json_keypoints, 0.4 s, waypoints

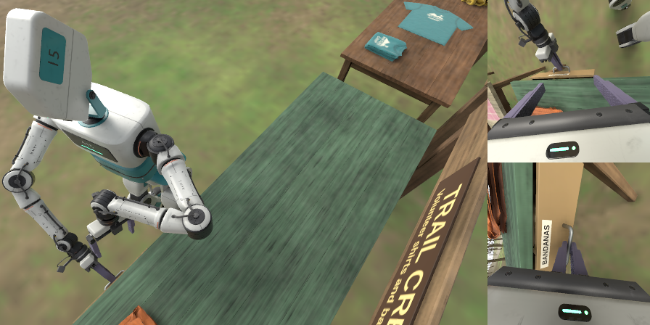R 506 141 704, 19 74 -65, -16 -63 -76, 10. L 372 176 962, 30 -9 -95, -92 25 -31, 126. Base. Camera 396 701 1965, -47 -19 -86, -41 91 2
{"right": {"points": [482.3, 52.8, 782.3, 508.0, 150.4, 715.7, 503.1, 131.8, 693.2]}, "left": {"points": [336.4, 186.1, 1075.5, 305.6, 193.7, 938.7, 439.4, 157.8, 984.4]}, "base": [0.0, 0.0, 0.000]}

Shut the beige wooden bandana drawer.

{"right": {"points": [485.3, 65.2, 782.4, 511.1, 160.3, 713.2, 507.7, 147.6, 697.5]}, "left": {"points": [337.0, 186.7, 1075.2, 305.9, 194.2, 938.5, 439.9, 158.3, 983.9]}, "base": [-0.2, 0.0, 0.000]}
